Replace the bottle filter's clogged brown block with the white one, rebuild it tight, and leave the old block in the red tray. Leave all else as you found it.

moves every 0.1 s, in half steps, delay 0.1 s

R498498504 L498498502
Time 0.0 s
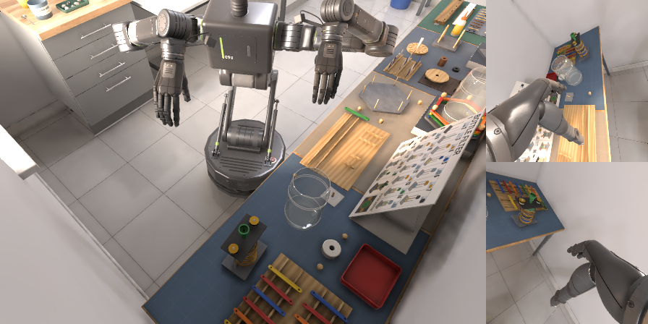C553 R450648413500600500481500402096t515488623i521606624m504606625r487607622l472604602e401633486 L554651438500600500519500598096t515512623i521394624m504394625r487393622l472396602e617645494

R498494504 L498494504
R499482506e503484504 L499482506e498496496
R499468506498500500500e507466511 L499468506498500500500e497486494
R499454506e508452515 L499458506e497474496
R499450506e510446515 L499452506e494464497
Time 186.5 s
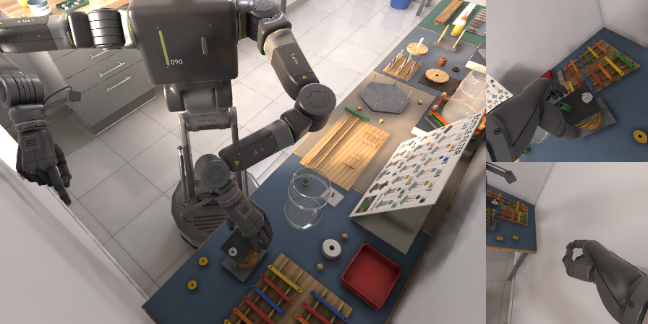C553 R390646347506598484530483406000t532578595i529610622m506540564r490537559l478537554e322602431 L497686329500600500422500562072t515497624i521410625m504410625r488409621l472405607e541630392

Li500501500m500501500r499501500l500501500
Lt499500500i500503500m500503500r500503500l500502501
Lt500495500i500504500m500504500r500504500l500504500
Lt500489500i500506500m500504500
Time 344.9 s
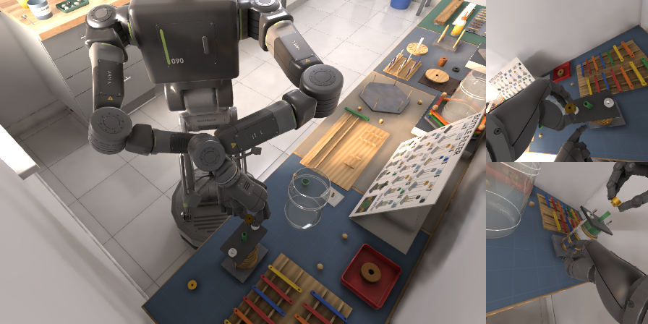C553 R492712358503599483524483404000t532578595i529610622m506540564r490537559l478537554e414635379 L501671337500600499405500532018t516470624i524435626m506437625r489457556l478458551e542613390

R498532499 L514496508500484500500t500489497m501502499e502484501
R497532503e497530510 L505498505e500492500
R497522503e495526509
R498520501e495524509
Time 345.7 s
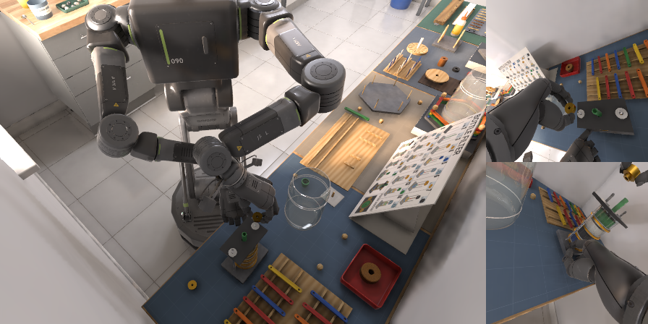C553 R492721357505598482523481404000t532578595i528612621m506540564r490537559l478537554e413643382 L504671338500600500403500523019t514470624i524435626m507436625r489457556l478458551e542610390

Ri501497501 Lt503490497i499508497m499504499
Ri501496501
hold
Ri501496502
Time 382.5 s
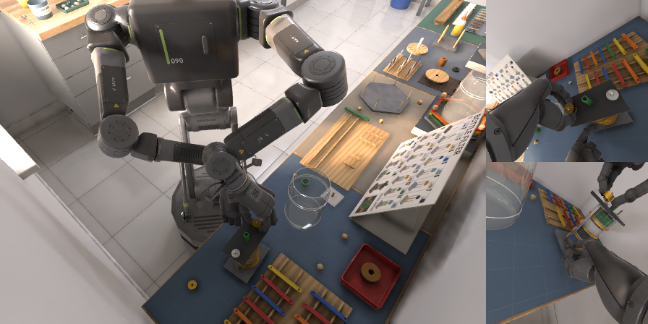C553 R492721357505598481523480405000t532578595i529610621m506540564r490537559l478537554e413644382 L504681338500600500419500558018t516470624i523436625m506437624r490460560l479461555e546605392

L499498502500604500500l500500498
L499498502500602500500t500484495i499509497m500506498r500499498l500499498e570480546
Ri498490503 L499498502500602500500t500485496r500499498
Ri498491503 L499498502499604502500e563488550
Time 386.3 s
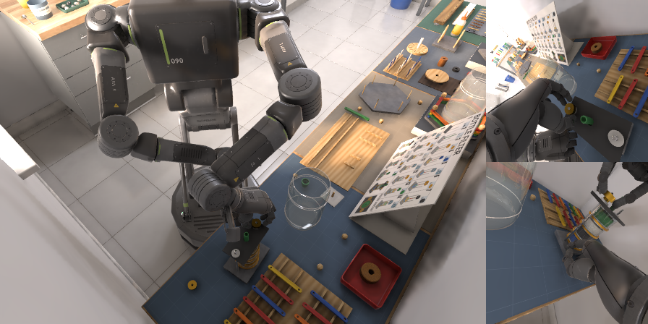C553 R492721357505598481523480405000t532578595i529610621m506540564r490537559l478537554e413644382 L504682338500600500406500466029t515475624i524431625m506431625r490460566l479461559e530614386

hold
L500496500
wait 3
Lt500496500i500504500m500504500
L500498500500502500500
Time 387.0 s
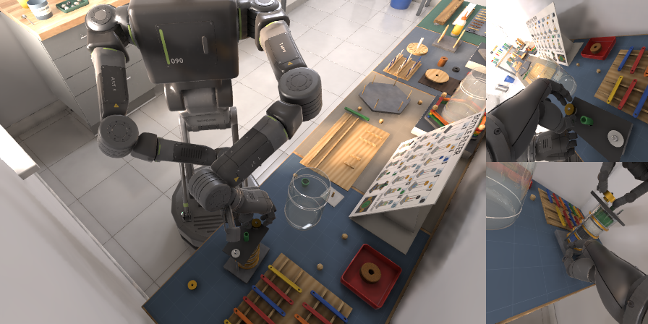C553 R492721357505598481523480405000t532578595i529610621m506540564r490537559l478537554e413644382 L504681338500600500406500467026t515474624i524432625m506433625r490460566l479461559e530614386

Lt500496500i500504500
L499498502500508500500t500499500i499500500m500499500
L499498502500540500500t500495499i499501500m500501500r500500499
L499498502500576500500t501490497i499504499m500503499r500500497l501500498e539472509
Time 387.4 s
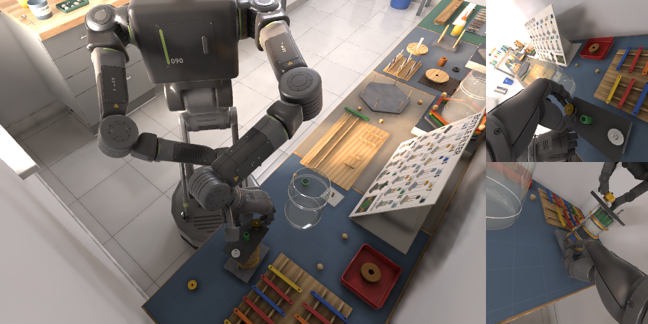C553 R492721357505598481523480405000t532578595i529610621m506540564r490537559l478537554e413644382 L504681338499600500403499477023t515472624i523434625m506434625r490460566l479461559e531613386

L501498502500598500500t501484495i499507498m500507497
L501498504500600500500r500500497l501499497
L501498502500602500500t499485496i499507498m500507498r500500497e567468527
L501498502500602500500r500500497l501500497
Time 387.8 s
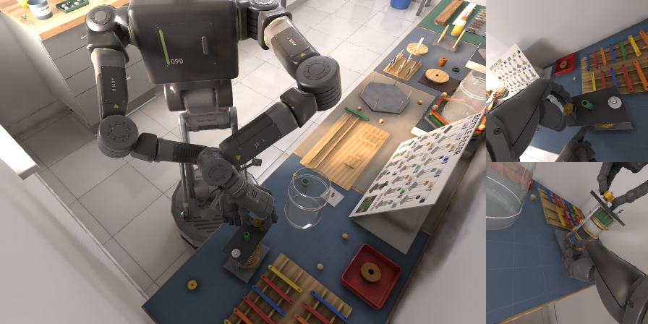C553 R492721357505598481523480405000t532578595i529610621m506540564r490537559l478537554e413644382 L504682338499600500410499543018t517470624i523436625m506436624r490460562l479460556e543607390

L501498502500602500500r500500497l500500498
L501500502500602500500r500500497l500500498e575482543
L501498502498602499500l500500498
L499498502500602500500r500499497l500499498e569480550
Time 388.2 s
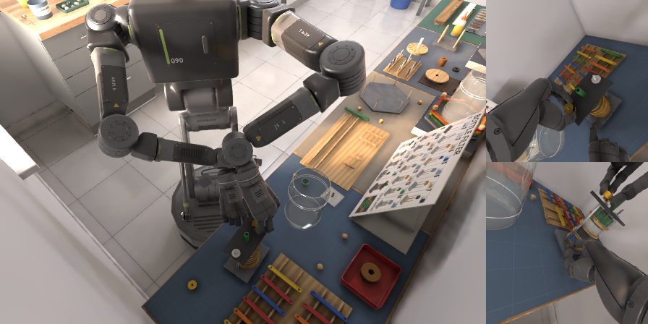C553 R492721357505598481523480405000t532578595i529610621m506540564r490537559l478537554e413643382 L504681338500600500468500595018t517469624i523436625m506436625r490460559l479460553e557603398

L500500500500602500500
Ri498491503 L500500500500596500500e549484542
L500498500498564501500t498486495r499499499l500499499
hold
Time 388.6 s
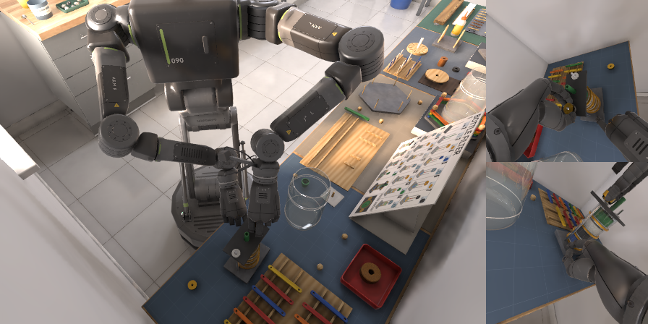C553 R493721357505598481523480405000t532578595i529610621m506540564r490537559l478537554e413644382 L504681338500600500519500598018t517469624i523436625m506436625r490459557l479459552e566600406

L498498499499504502500
Lm500507497r500498499l500499499
L500498500500500500500
hold
Lt499493498i500503499m500504499r500501500
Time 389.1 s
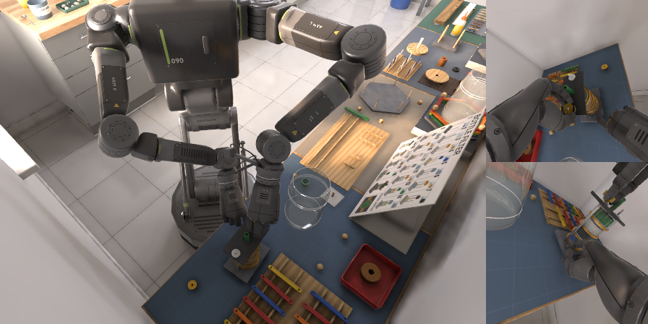C553 R492721357505598481523480405000t532578595i529610621m506540564r490537559l478537554e413644382 L504681338500600499521501598018t516469624i523436625m506436625r490457556l478458551e567600406

Lt499500500i500501500m500500501l500501501
L500498500500478500500t500501500i500499500m500499500
L498500499500440500500t500501500i500498500m500498500e475510477
L498500501500410500500t500502500i500498500m500498500
Ri498491502 L496498501500400500500i500498500m500498500e440508453
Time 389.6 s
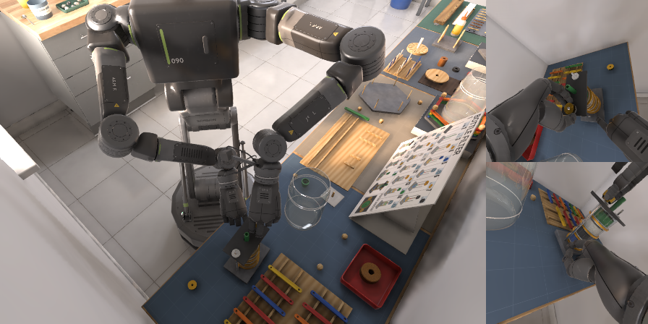C553 R493721357505598481523480405000t532578595i529610621m506540564r490537559l478537554e413643382 L505682338499600500495500600022t516472624i524434625m506434625r490458556l478459552e563602402

L496498501500398500500m500498500
L496496501501398498500
Ri498490503 L497498503501396498500e425520455
L498498501501398498500i500501500
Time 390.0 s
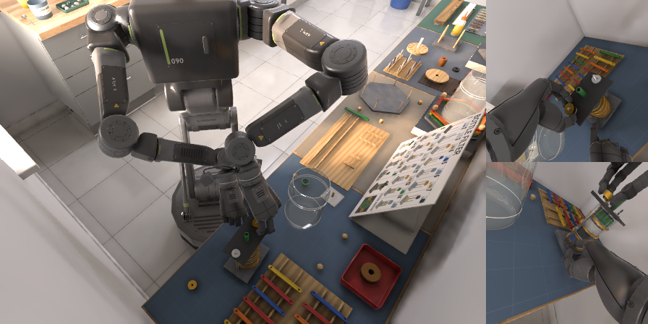C553 R492721357505598481523480405000t532578595i529610621m506540564r490537559l478537554e413644382 L505681338499600499432500573026t516474624i524433625m506432625r490458556l478459552e549605393

Ri498489503 L498498501500398500500
Ri498489504 L496498501502398501500t500499499e431528473
L498498501502398501500
L498496501500398500500t501498499
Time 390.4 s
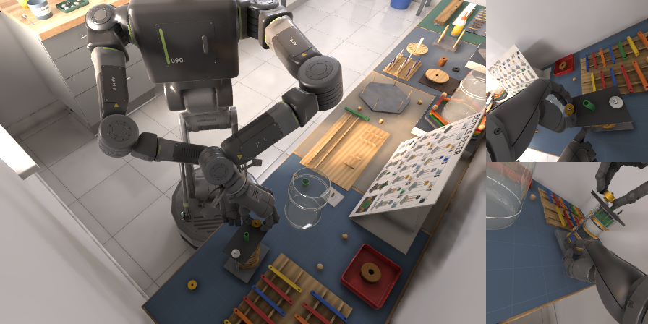C553 R492721357505598481523480405000t532578595i528609621m506540564r490537559l478537554e413643382 L504681338499600500401499511026t516474624i524434625m506432625r490458556l478459552e535610387

Ri499491503 L497500503501420498500
L498498501501456498500
L499498502t500499500
hold
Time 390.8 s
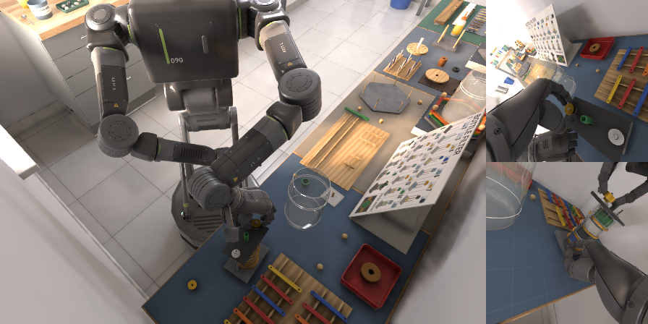C553 R492721357505598481523480405000t532578595i528609621m506540564r490537559l478537554e413643382 L504681338500600500406500466025t516473623i524434625m506432625r490458556l478459552e529614386

Ri499492503
Lt499503501i500501500m500502500r500502510l501502508
Li500503500m500505500
L500498500500502500500r500501508
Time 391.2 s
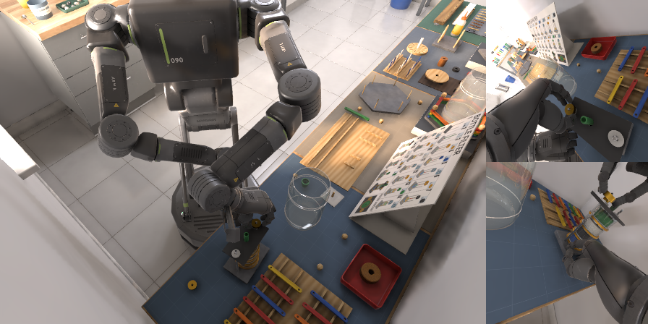C553 R492721357505598481523480405000t532578595i528610622m506540564r490537559l478537554e413643382 L504681338500600500406500466026t516475624i524434625m506433625r490460561l478460555e529614386

Lt499498500i500499500m500501500
L499498502500508500500t500491499i500502500m500502499r500499499l500500499
L499498502500540500500t500495500i500501500m500501500r500500501l501500500e522484504
Ri500491503 L500498500500576500500t499500500i500500501m500500501r500500501
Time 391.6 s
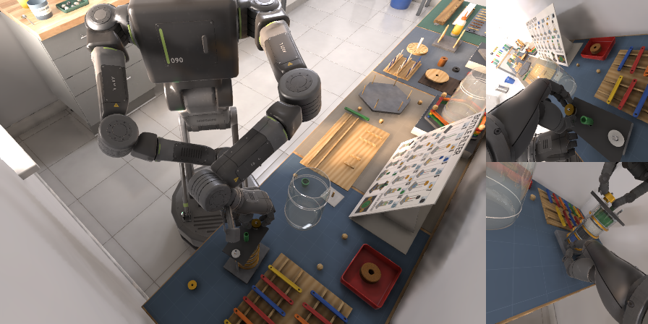C553 R492721357505598481523480405000t532578595i528610622m506540564r490537559l478537554e413644382 L504681338500600500404500471022t515473624i524436625m506436625r490460565l478461559e531613386

L501498502500598500500t500495499i500501500m500502500r500500499e556462515
L499498502500602500500t500488497i499504499m500505498r500500497l500500498
L499498502500600500500t501483495i499507497m499508496
L499500502500600500500r500500497l501500497
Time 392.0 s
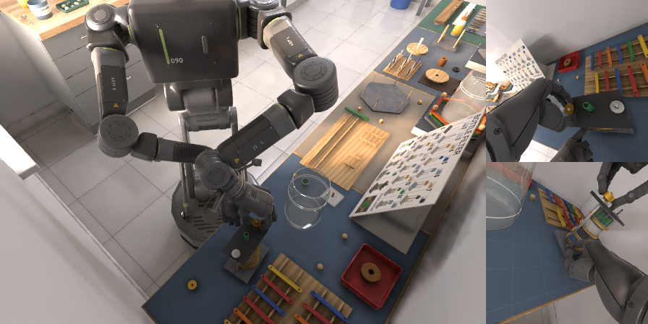C553 R492721357505598481523480405000t532578595i529610622m506540564r490537559l478537554e413643382 L504681338500600500406500535019t516471624i523436625m506437625r490460564l479461558e543607390

L499498502499602502500t500484495i499508497m500508497r500500497l501500497e576472539
L499498502499602502500
L499498502500602500500t499485496r500500497l500500498
L499498502500602500500r500500497l500500498e569486550
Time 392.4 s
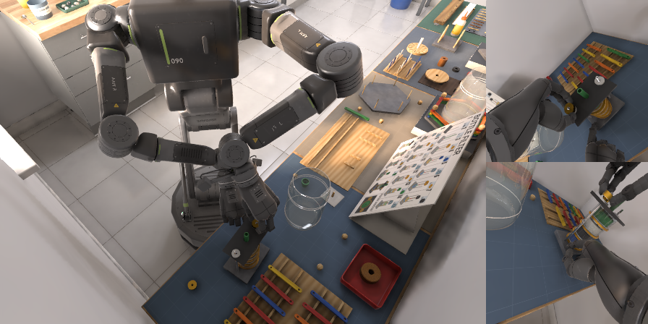C553 R492721357505598481523480405000t532578595i529610622m506540564r490537559l478537554e413644382 L504682338500600500452500587018t517470624i524437625m506437625r490460561l479461555e557603398

L498498501500602500500
Ri499492502 L498498501499594502500r500499498l500499498e545486539
L498498501499562502500
Ri499492502 L498498499499526502500
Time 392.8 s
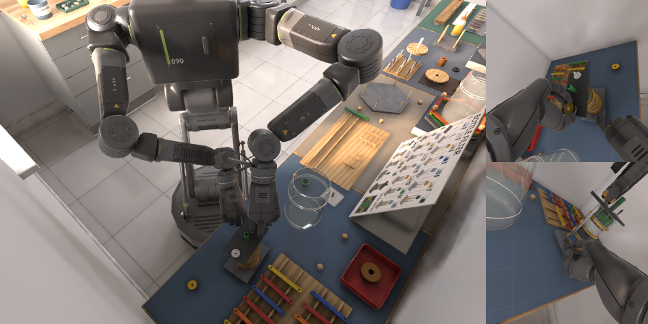C553 R492721357505598481523480405000t532578595i529609621m506540564r490537559l478537554e413643382 L504681338500600500519500598018t516470624i524437625m506437625r490460558l479460553e566600406

Lr499499498l500499499
hold
hold
Ri499491503 Lt499485495i499508498r500498499l500499499
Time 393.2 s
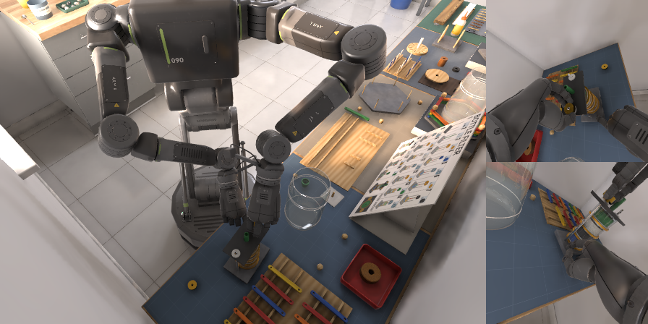C553 R492721357505598481523480405000t532578595i529610621m506540564r490537559l478537554e413644382 L504682338500600500521500598018t516470624i524437625m506437625r490459556l478459552e567600406

hold
L498500501
hold
hold
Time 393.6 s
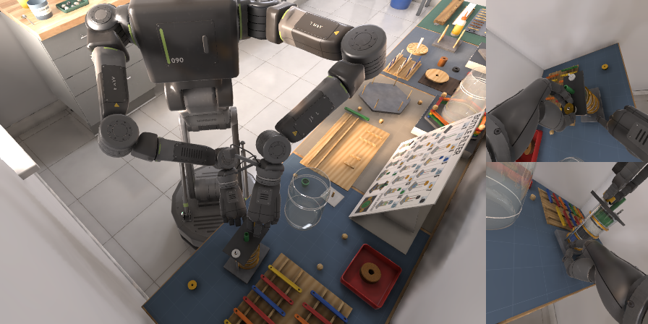C553 R492721357505598481523480405000t532578595i529610621m506540564r490537559l478537554e413644382 L504682338500600500521500598018t516470624i524437625m506437625r490457556l478458551e567600406

Lt500492498i499504499m500504499
L497498503500492500500t501500500i500499500m500501500
Ri499491504 L497500503500460500500t500501500m500499500
L498500501500424500500t500502500i500499500m500498500e467510470
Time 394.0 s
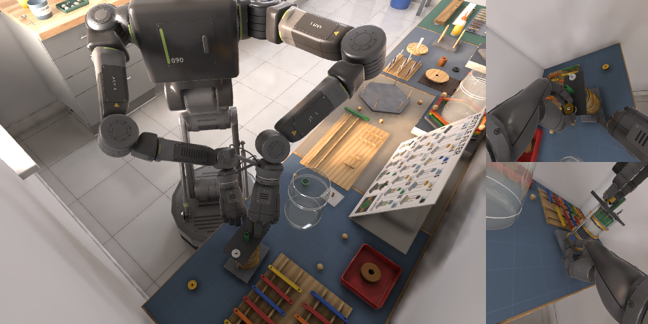C553 R492721357505598481523480405000t532578595i529610621m506540564r490537559l478537554e413644382 L504682338500600500511500599021t516472624i524435625m507436626r490457556l478458551e566601405

L498500501500402500500t500502500i500498500
Ri499492503 L498498501500396500500t500503500i500497500m500498500
Ri499491503 L498496499500394500500t500502500e430514452
L498496499501396498500m500498499
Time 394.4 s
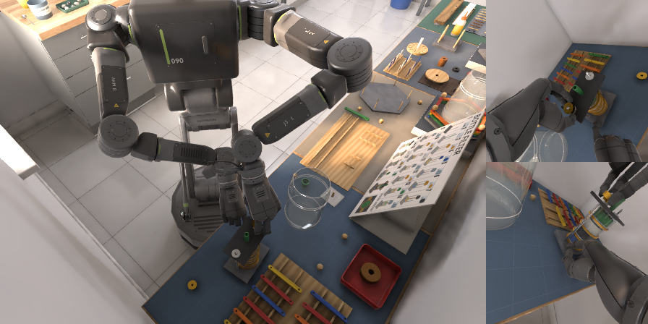C553 R492721357505598481523480405000t532578595i529610622m506540564r490537559l478537554e413644382 L504682338499600500445500583026t516474624i524433625m507433626r490457556l478458551e555604396

L498496499501396498500m500498499r500501502l500501501
Ri499491502 L498496501501396498500t500501500i500499500m500498500r500503503l501503503e423526462
L498498501501394498500r500502506l500501504
Ri499493502 L498498501500396500500r500501504l500501503e430526475
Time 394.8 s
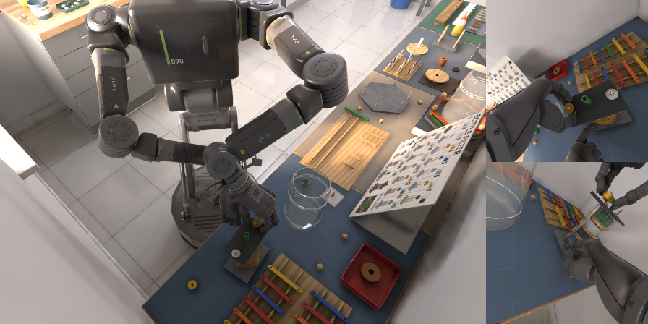C553 R492721357505598481523480405000t532578595i529609621m506540564r490537559l478537554e413644382 L504682338500600500401500517029t515475624i524432625m507431625r490460560l478460554e540609389

Ri499492502 L499500502500398500500r500500503l500499504
L499496502500404500500r500500502l501501504
L497498503500438500500r500500502l501501504
Ri499491503 L498498501500474500500r500500502
